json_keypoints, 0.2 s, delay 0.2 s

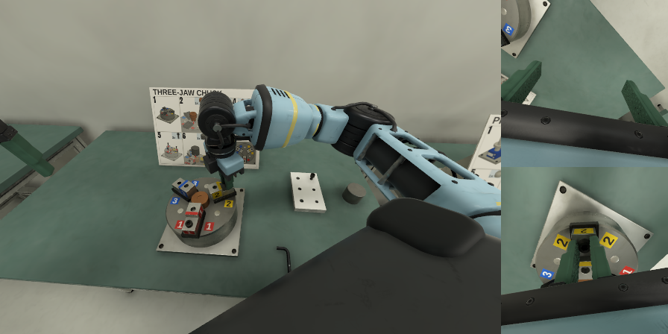R 488 -106 133, 0 1 -100, -98 -19 -1, 16. L 514 252 303, -1 0 -100, 0 100 0, 110. Base. Head -26 46. Camera 189 -35 505, 63 -30 -72, -44 -90 0
{"right": {"points": [487.6, -106.5, 252.8, 505.7, -102.5, 132.8, 470.5, -109.2, 132.7]}, "left": {"points": [515.1, 252.4, 423.1, 514.2, 317.3, 303.0, 514.2, 187.3, 303.2]}, "base": [0.0, 0.0, 0.000], "head": [-0.452, 0.801]}

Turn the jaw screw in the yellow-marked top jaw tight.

{"right": {"points": [486.7, -106.6, 252.8, 497.4, -106.0, 132.8, 477.4, -106.6, 132.7]}, "left": {"points": [514.9, 252.4, 423.3, 514.0, 317.3, 303.2, 514.0, 187.3, 303.4]}, "base": [0.0, 0.1, 0.000], "head": [-0.450, 0.800]}
